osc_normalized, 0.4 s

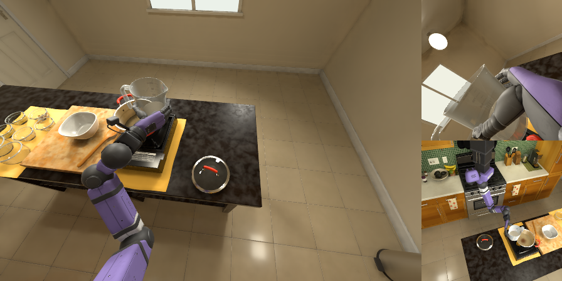R 289 524 1293, 30 95 -5, 95 -30 -13, 93, tips 14 -11 122, 21 112 113, 4 110 120, -13 108 118, -28 104 96. Base. Head 55 58. Camera 240 56 1678, 30 43 -85, 82 -57 0

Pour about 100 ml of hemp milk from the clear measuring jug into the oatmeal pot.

[-0.418, 0.409, 0.023, 0.098, 0.085, 0.222, -0.99, 0.000, 0.000, 0.000, 0.000, 0.000, 0.000, 0.000, 0.000, 0.000, 0.000, 0.000, 0.000, 0.000, 0.000, 0.000, 0.000, 0.000, 0.000, 0.000, 0.000]
